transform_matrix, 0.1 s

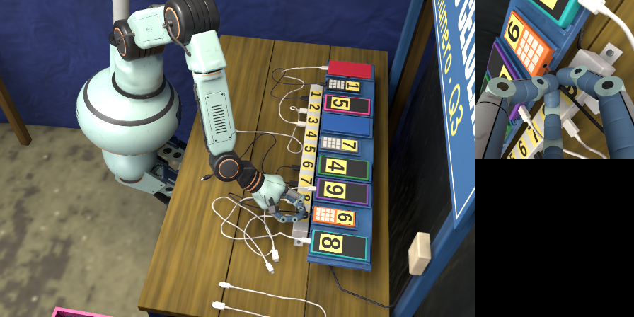R 339 -527 84, 74 -27 -62, -58 22 -79, 2, tips 0 -4 141, 11 4 146, -11 3 146. Base. Camera 80 -1226 1232, 8 61 -78, 99 -15 -1
matrix: -0.348 -0.578 0.738 0.339 -0.937 0.223 -0.268 -0.527 -0.010 -0.785 -0.619 0.084; gripper: 0.002; thumb: 0.000 -0.004 0.141; index: 0.011 0.004 0.146; middle: -0.011 0.003 0.146
base: 0.000 0.000 0.000

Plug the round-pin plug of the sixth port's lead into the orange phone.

matrix: -0.348 -0.578 0.738 0.335 -0.937 0.223 -0.268 -0.526 -0.010 -0.785 -0.619 0.085; gripper: 0.000; thumb: 0.000 -0.002 0.140; index: -0.002 0.000 0.139; middle: 0.003 0.000 0.139
